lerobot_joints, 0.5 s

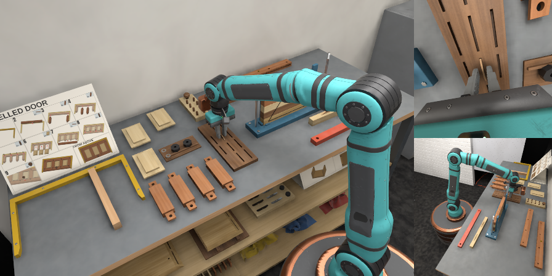R joints -24 7 105 0 68 16, 654 263 31, 0 0 -100, -13 99 0, 18. Base. Camera -309 616 915, 72 -22 -66, -35 -93 -8
{"j1.pos": -23.9, "j2.pos": 7.4, "j3.pos": 104.9, "j4.pos": 0.1, "j5.pos": 67.6, "j6.pos": 16.2, "grip.pos": 16, "forward.pos": 0.0, "left.pos": 0.0, "turn_left.pos": 0.0}

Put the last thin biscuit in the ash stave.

{"j1.pos": -23.9, "j2.pos": 7.5, "j3.pos": 104.9, "j4.pos": 0.0, "j5.pos": 67.6, "j6.pos": 16.3, "grip.pos": 0, "forward.pos": 0.0, "left.pos": 0.0, "turn_left.pos": 0.0}
